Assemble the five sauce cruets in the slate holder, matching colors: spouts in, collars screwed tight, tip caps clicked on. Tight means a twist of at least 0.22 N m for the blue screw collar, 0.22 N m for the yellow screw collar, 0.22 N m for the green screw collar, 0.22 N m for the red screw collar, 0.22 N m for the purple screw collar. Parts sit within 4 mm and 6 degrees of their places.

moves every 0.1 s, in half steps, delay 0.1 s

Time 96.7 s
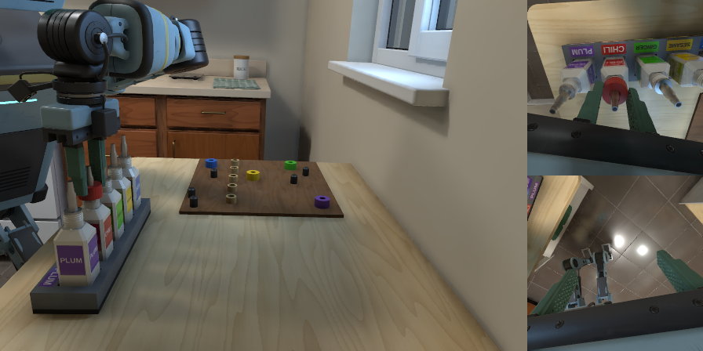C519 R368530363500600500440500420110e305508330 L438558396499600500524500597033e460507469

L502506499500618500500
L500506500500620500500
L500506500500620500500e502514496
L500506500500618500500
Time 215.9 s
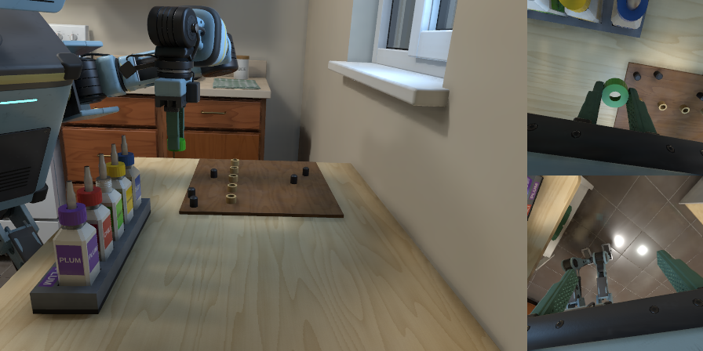C519 R368530363500600500440500420110e305508330 L459552443500600501496499600032e472513520

L432470398498444501500
L431470401500444500500e474456392
L435474406500448500500e467460400
L449486425497460500500e472476425
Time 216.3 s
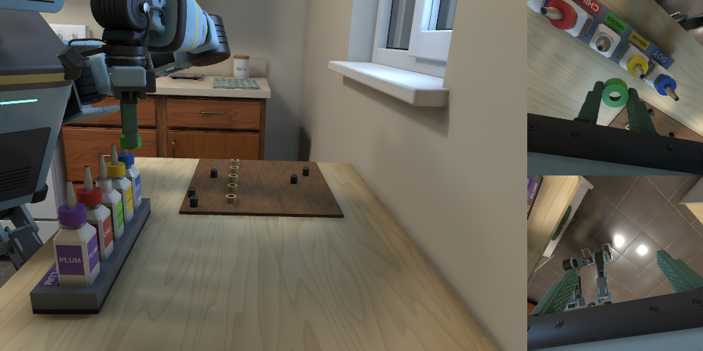C519 R368530363500600500440500420110e305508330 L444546421499600501456499590032e469504496

L466500453497474500500e480486454
L485504479500486500500
L496500493
L500500500
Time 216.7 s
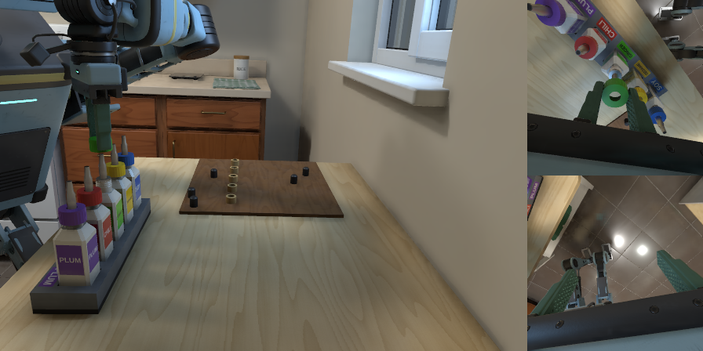C519 R368530363500600500440500420110e305508330 L437545412500600500441500581032e464500484

hold
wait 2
L500514500
L502528499
L502540499
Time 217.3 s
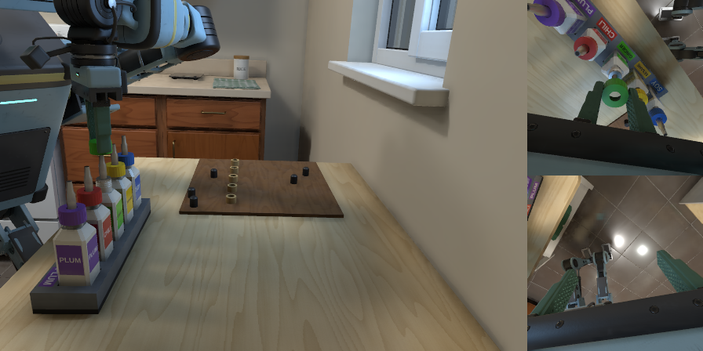C519 R368530363500600500440500420110e305508330 L437547412500600500441500581032e464501483

L500544500
L500540500
L501534502
L500528500
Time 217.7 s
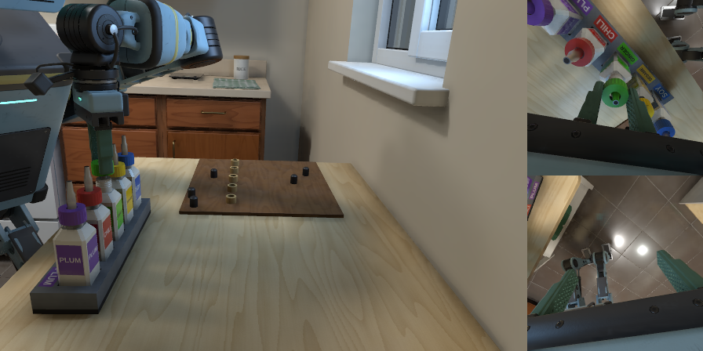C519 R368530363500600500440500420110e305508330 L437556412500600500441499581032e466505483

L500522500
L500512500
hold
hold
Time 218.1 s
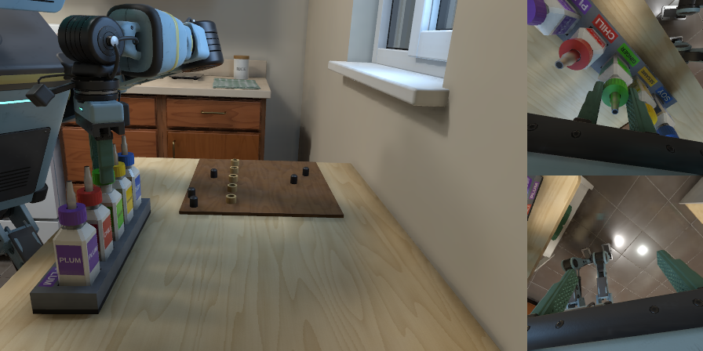C519 R368530363500600500440500420110e305508330 L437559412500600500441500581032e466507483

L500506500498548501500
L500506500498596501500e504516499
L500506500500616500500
L500506500500618500500
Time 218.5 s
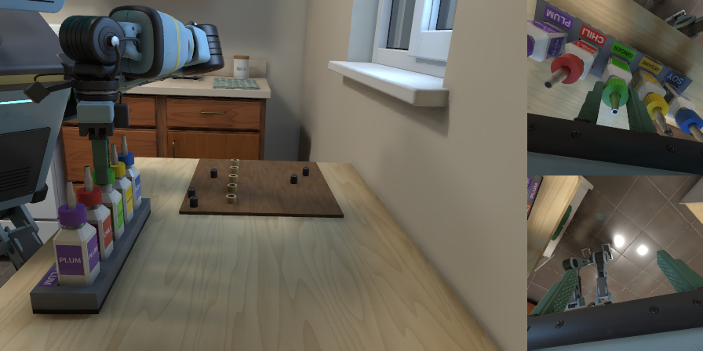C519 R368530363500600500440500420110e305508330 L437559412499600500472500596032e467509483

L502506499500618500500e503520495
L502506499500618500500
L500506500499620498500
L500506500497620500500e503518497
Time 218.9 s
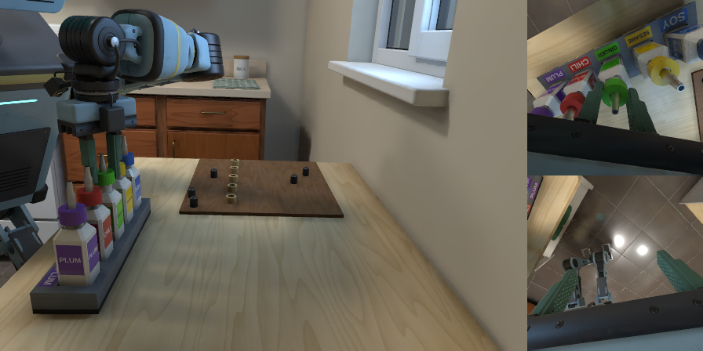C519 R367530363500600500440500420110e305508330 L437559412499600501565500576032e468513482

L502506499498618501500
L500506500500618500500
L500506500500620500500e502514496
L500506500500620500500
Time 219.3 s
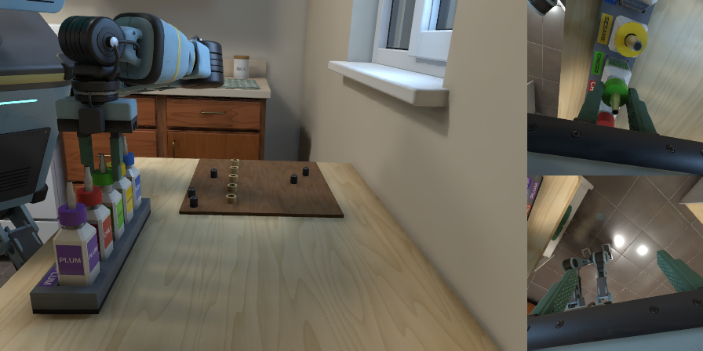C519 R368530363500600500440500420110e305508330 L437559412500600501600500498032e468517481

L500506500500618500500
L500506500500618500500e501516494
L500506500500620500500
L500506500498620501500e500510497
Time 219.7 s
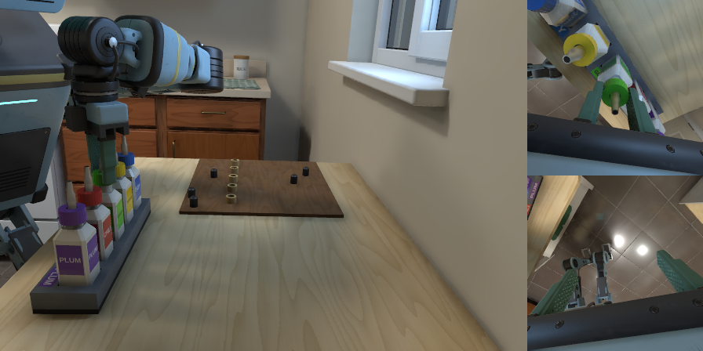C519 R368530363500600500440500420110e305508330 L438560412500600501570501429032e468520480

L500506500498618501500
L500506500500618500500
L500506500500620500500
L500506500500620500500e500512497
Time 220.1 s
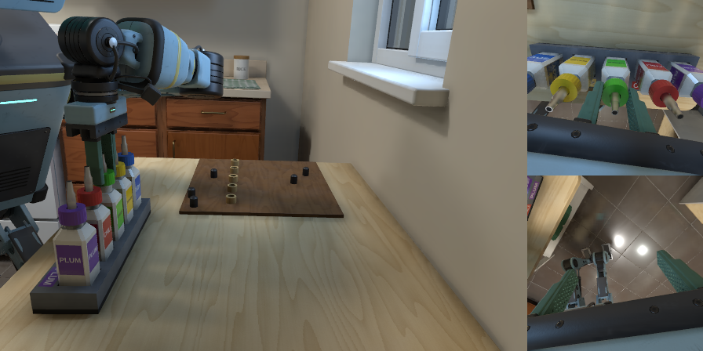C519 R368530363500600500440500420110e305508330 L438560412500600501478501402032e468522480

L500506500499618498500
L500506500500608500500
L500506500500568500500
L500506500498526501500
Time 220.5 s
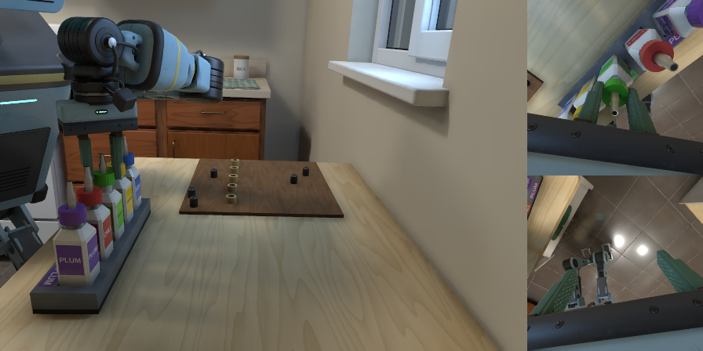C519 R368530363500600500440500420110e305508330 L438560412500600500415500448032e468525479

hold
hold
L500506500500500500512
hold
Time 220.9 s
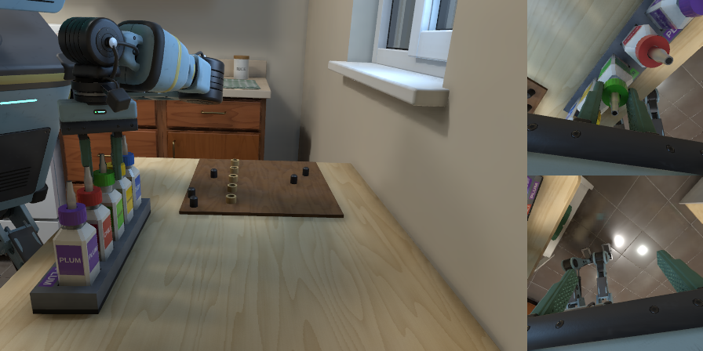C519 R368530363500600500440500420110e305508330 L438560412500600500412500452032e469525480

hold
hold
L499498498500494500500e500484503
L500498500501454502500e499462508
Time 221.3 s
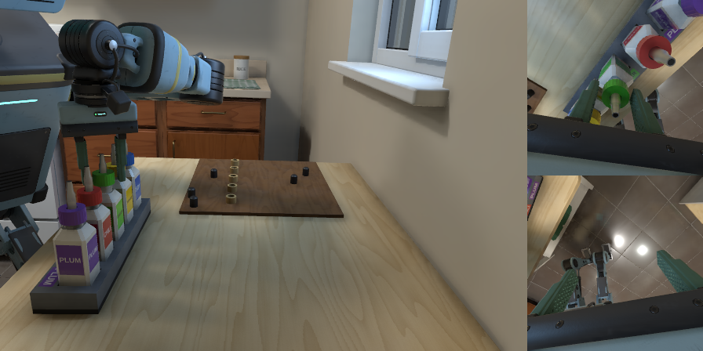C519 R368530363500600500440500420110e305508330 L437561412500600500412500452044e469526480

L500498500501410502500
L500498500500388500500e499478506
L500500500500384500500
L503498500500382500500
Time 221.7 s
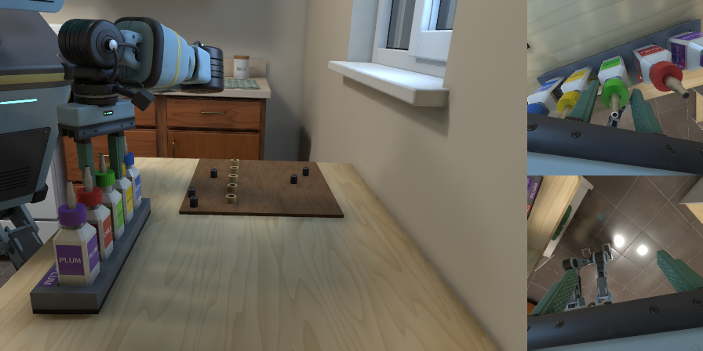C519 R368530363500600500440500420110e305508330 L437560412500600500461500408044e468520481

L502500499500382500500e498484504
L500500500501382502500
L498498501501384502500
L500500500501384502500e498484504
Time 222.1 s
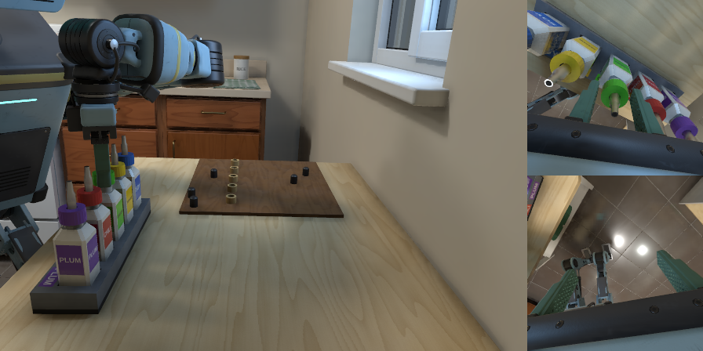C519 R368530363500600500440500420110e305508330 L438560412499600501546501411044e468517481

L500500500502382499500
L500500500502382499500
L500500500500384500500e497484503
L500498500500384500500
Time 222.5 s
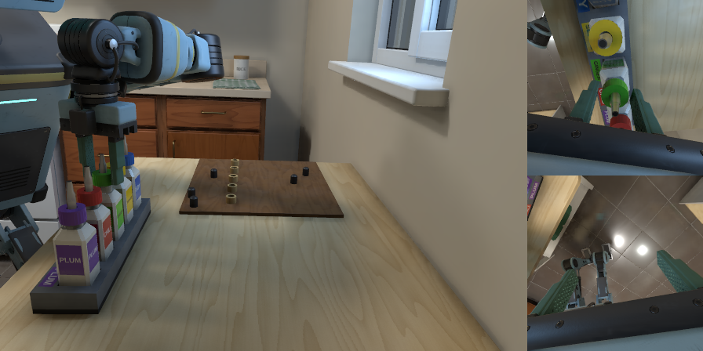C519 R368530363500600500440500420110e305508330 L437560412500600501598500480044e468513482

L500498500501384502500e497480505
L500500500500386503500
L500500500500390500500
L500500500500390500500
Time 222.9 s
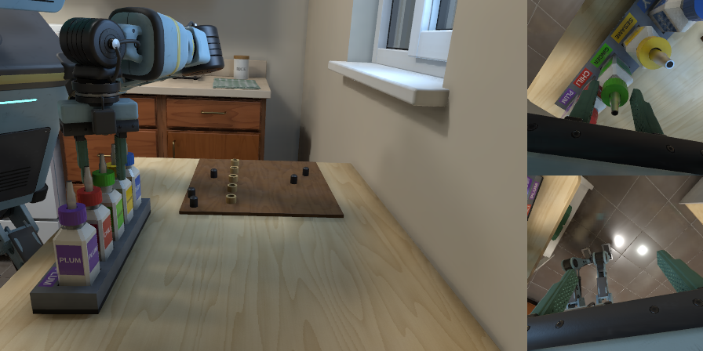C519 R368530363500600500440500420110e305508330 L438560412499600500579501561044e467509483

L500498500500386500500
L500500500500384500500
L500500500500384500500e494480502
L500500500501384502500
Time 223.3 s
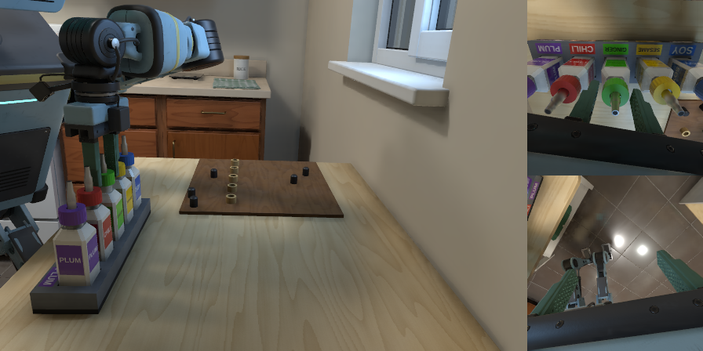C519 R368530363500600500440500420110e305508330 L437560412499600500506500600044e466507483

L500498500500388500500e493476504
L500498500500424500500
L500498500500470500500
hold
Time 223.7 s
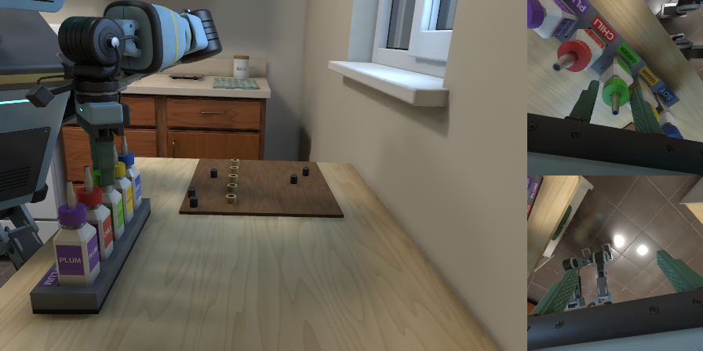C519 R368530363500600500440500420110e305508330 L437560412500600500443500582044e465502484

hold
L500500500500500500475
hold
hold
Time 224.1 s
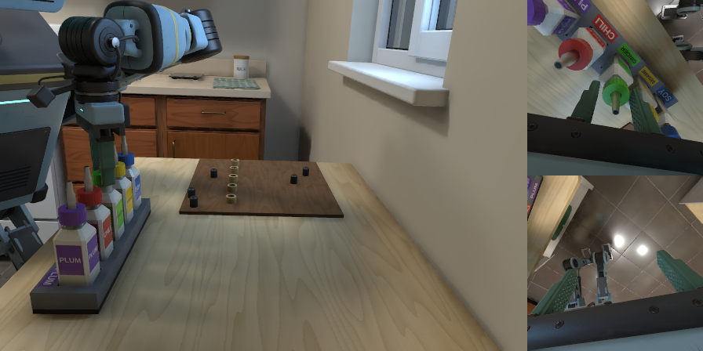C519 R368530363500600500440500420110e305508330 L438560412500600500442500581035e465502484

hold
L500502500500504500500
L500502500500540500500
L500502500500584500500e506518498
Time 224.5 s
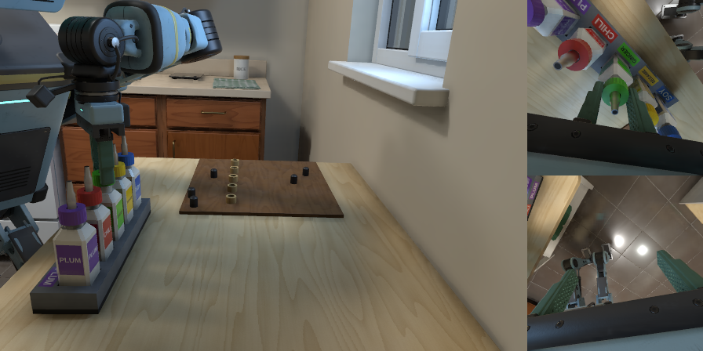C519 R368530363500600500440500420110e305508330 L438560412500600500446500584033e465502484

L499502498498610501500
L499502498500616500500e506520498
L500502497500618500500
L500502497500618500500
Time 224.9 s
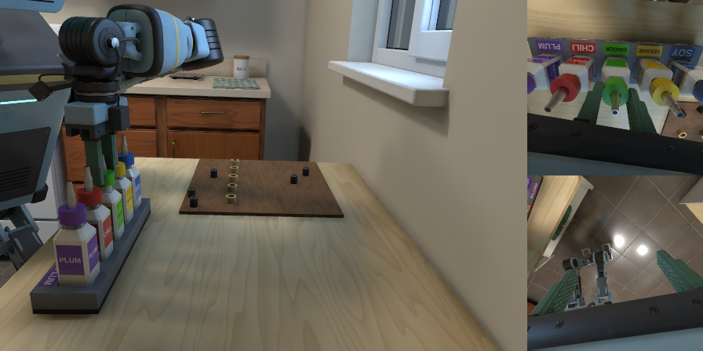C519 R368530363500600500440500420110e305508330 L437560412499600500513500599033e466506483

L500502500500618500500e505520496
L500502500498616501500
L499502498497618500500e503514497
L499502498499618498500
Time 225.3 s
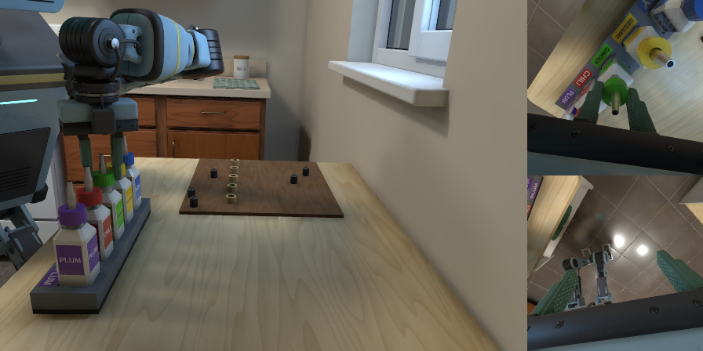C519 R368530363500600500440500420110e305508330 L437560412499600501590501543033e467511482

L499502498500618500500
L500502500500616500500e503518497
L500504500498616501500
L500504500498618501500
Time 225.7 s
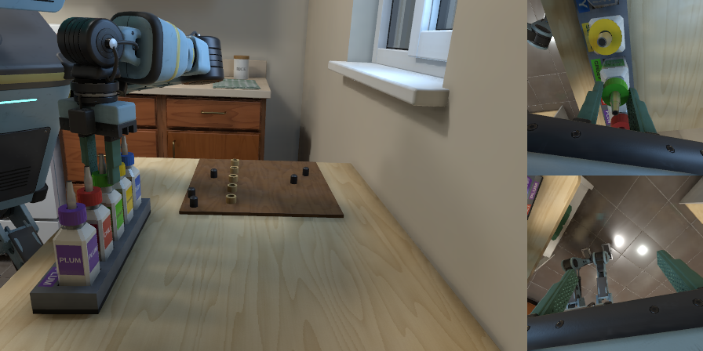C519 R368530363500600500440500420110e305508330 L437560412499600501591501458033e468515481

L500504500499618498500e502512499
L500504500499618498500
L500504500500618500500
L500504500498618501500e502512499
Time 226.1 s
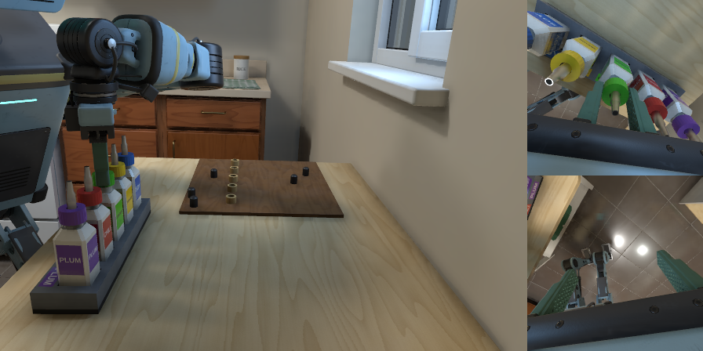C519 R368530363500600500440500420110e305508330 L437560412500600501524501403033e468518481

L500504500498618501500
L500504500498616501500
L500504500497616500500
L500504500497612500500e503510503
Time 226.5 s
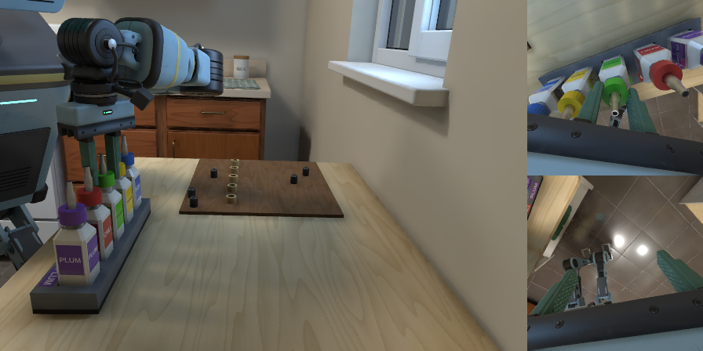C519 R368530363500600500440500420110e305508330 L437560412500600501450501413033e468521480

L500504500498576501500
L500504500500532500500
hold
hold
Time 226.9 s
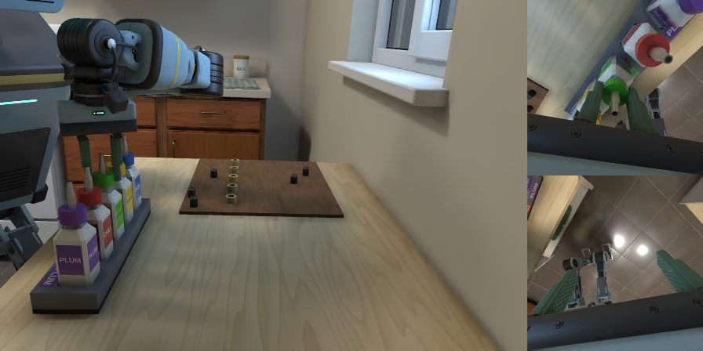C519 R368530363500600500440500420110e305508330 L437560412501600500411501454033e469522480

L500504500498498501511
hold
hold
hold
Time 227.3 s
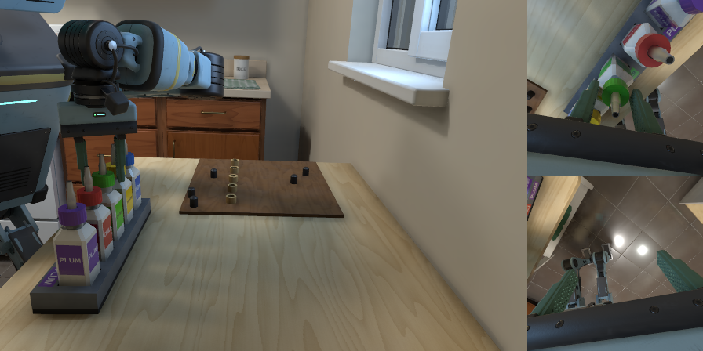C519 R368530363500600500440500420110e305508330 L437561412500600500411500454044e469523480

L500498500500496500500
L500500500500460500500e497470503
L499500498501414502500e498460504
L500498500501390502500
L502500499500384500500
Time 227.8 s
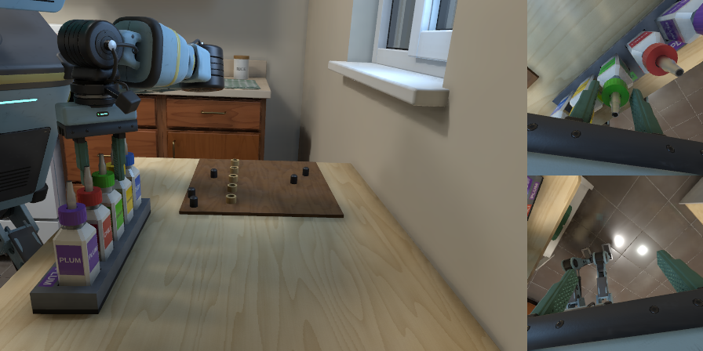C519 R368530363500600500440500420110e305508330 L437561412500600500430500428044e468518481

L502500499500384500500e498484504
L499500498500382500500
L500498500503382500500e496478501
L500500500501384502500
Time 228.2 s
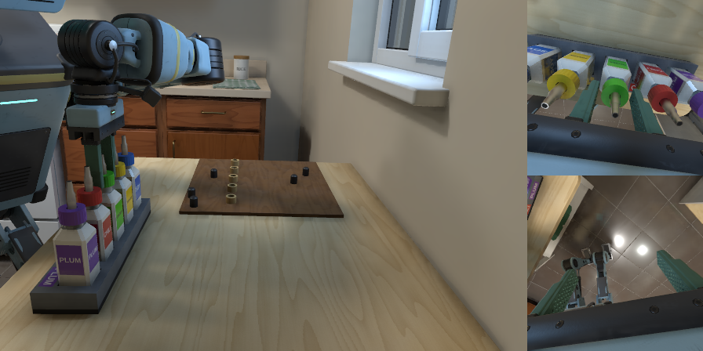C519 R368530363500600500440500420110e305508330 L437561412500600500499500400044e468515482

L502500499500382500500
L500500500500382500500e496482501
L500498500500384500500
L500498500501384502500
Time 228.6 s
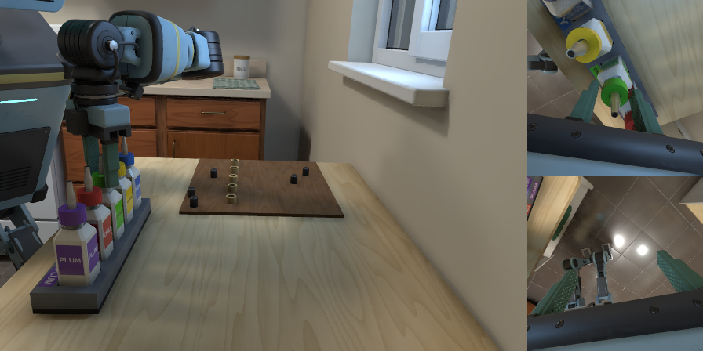C519 R368530363500600500440500420110e305508330 L437561412500600501584501445044e467511482

L500500500501386502500
L502500499500390500500
L500500500500390500500
L501500502500386500500e495482504
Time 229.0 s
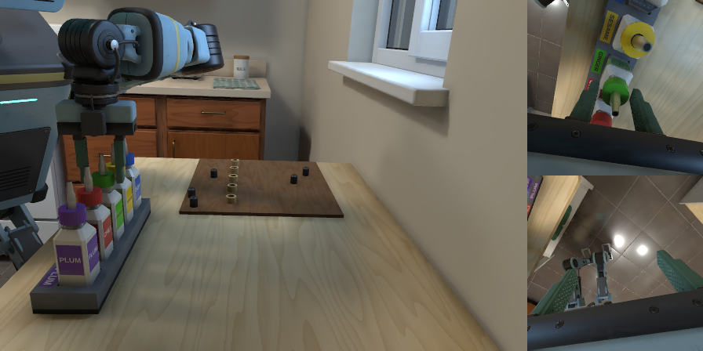C519 R368530363500600500440500420110e305508330 L437560412499600500596501527044e467509483

L501500502500384500500
L500500500501384502500e493476504
L500500500501384502500
L500498500500382500500e491472505
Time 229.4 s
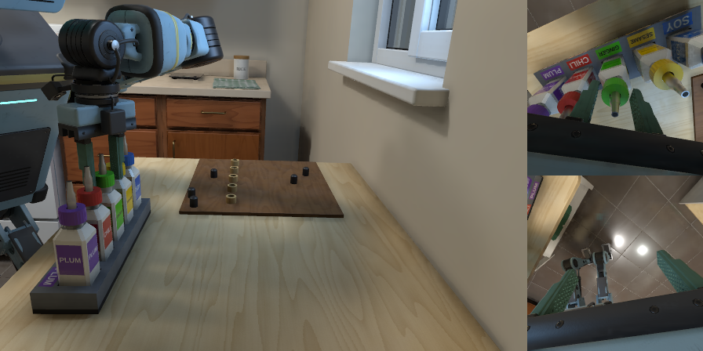C519 R368530363500600500440500420110e305508330 L437561412499600500551500586044e466504483

L500498500500382500500
L500500500500384500500
L500500500500416500500e491480502
L500500500500462500500
